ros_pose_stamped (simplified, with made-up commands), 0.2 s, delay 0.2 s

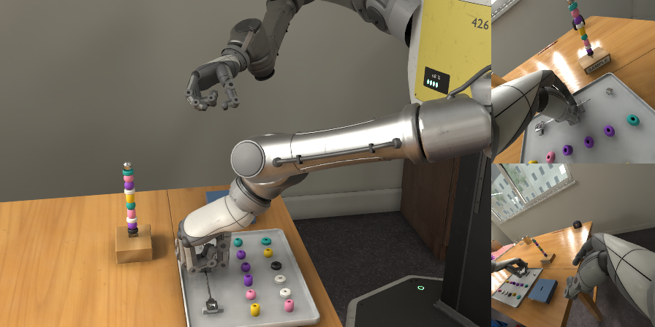R 471 -322 140, 33 78 -53, 92 -39 0, 15, tips 16 29 122, 18 73 123, 7 47 80, -11 44 71. L 692 17 14, -4 -10 -99, -92 40 0, 0, tips 19 -46 123, 20 -57 123, 7 -47 77, -11 -44 68. Base. Camera 1131 807 617, -50 -76 -42, -84 55 0
right_pose: {position: {x: 0.4710, y: -0.3218, z: 0.1399}, orientation: {x: -0.729, y: -0.485, z: -0.402, w: 0.269}}
right_gripper: {position: 0.0152}
right_thumb: {thumb_x: 0.0161, thumb_y: 0.0286, thumb_z: 0.1219}
right_index: {index_x: 0.0179, index_y: 0.0729, index_z: 0.1231}
right_middle: {middle_x: 0.0066, middle_y: 0.0471, middle_z: 0.0802}
right_ring: {ring_x: -0.0109, ring_y: 0.0435, ring_z: 0.0711}
left_pose: {position: {x: 0.6916, y: 0.0168, z: 0.0145}, orientation: {x: 0.548, y: -0.835, z: 0.029, w: 0.043}}
left_gripper: {position: 0.0000}
left_thumb: {thumb_x: 0.0188, thumb_y: -0.0457, thumb_z: 0.1226}
left_index: {index_x: 0.0201, index_y: -0.0574, index_z: 0.1235}
left_middle: {middle_x: 0.0068, middle_y: -0.0472, middle_z: 0.0767}
left_ring: {ring_x: -0.0110, ring_y: -0.0437, ring_z: 0.0684}
base: {forward: 0.0000, left: 0.0000, turn_left: 0.000}

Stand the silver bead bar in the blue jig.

right_pose: {position: {x: 0.4711, y: -0.3219, z: 0.1397}, orientation: {x: -0.729, y: -0.485, z: -0.402, w: 0.269}}
right_gripper: {position: 0.0153}
right_thumb: {thumb_x: 0.0159, thumb_y: 0.0284, thumb_z: 0.1219}
right_index: {index_x: 0.0178, index_y: 0.0730, index_z: 0.1231}
right_middle: {middle_x: 0.0066, middle_y: 0.0472, middle_z: 0.0803}
right_ring: {ring_x: -0.0109, ring_y: 0.0435, ring_z: 0.0712}
left_pose: {position: {x: 0.6915, y: 0.0162, z: 0.0216}, orientation: {x: 0.548, y: -0.835, z: 0.029, w: 0.043}}
left_thumb: {thumb_x: 0.0196, thumb_y: -0.0501, thumb_z: 0.1209}
left_index: {index_x: 0.0206, index_y: -0.0541, index_z: 0.1218}
left_middle: {middle_x: 0.0069, middle_y: -0.0472, middle_z: 0.0725}
left_ring: {ring_x: -0.0110, ring_y: -0.0447, ring_z: 0.0649}
